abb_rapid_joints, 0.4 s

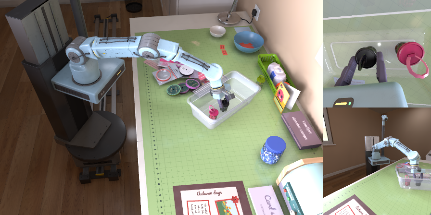R joints -3 68 18 54 -53 51 -143, 808 97 55, 38 -12 -92, -31 -95 0, 47. Torso joints 479. Base. Camera 925 -927 1141, -27 61 -75, 92 40 0
MoveAbsJ [-2.8,67.9,18.4,53.7,-53.5,51.2,-142.8], vmax, fine, tool0;
g_MoveTo 46.5;
Set_torso [479.3];
Set_base [0.0,0.0,0.0];

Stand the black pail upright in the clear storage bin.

MoveAbsJ [-2.8,68.2,18.3,53.5,-53.5,51.4,-143.0], vmax, fine, tool0;
g_MoveTo 61.7;
Set_base [-0.1,0.1,0.0];
